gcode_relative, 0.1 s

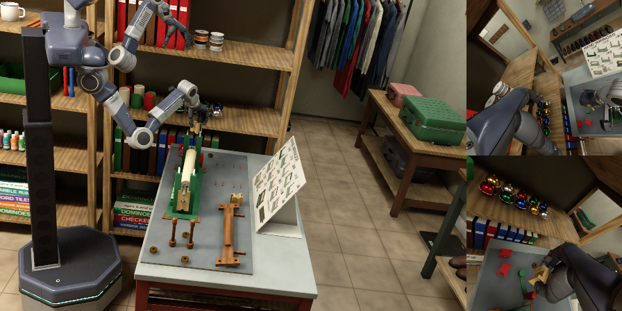R 567 -99 219, 1 0 -100, 80 60 1, 25, tips 16 26 124, 21 66 125, 4 65 125, -13 63 122, -28 64 110. L 482 16 556, 0 0 -100, -100 0 0, 96, tips 15 12 123, 21 -106 124, 4 -106 125, -13 -107 122, -28 -104 102. Base. Camera -158 -1958 1114, 41 79 -46, 91 -39 14

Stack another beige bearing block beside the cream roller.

T1 G91 G1 X-9.0 Y-19.1 Z14.5 A0.0 B-0.1 C6.3 S10.4
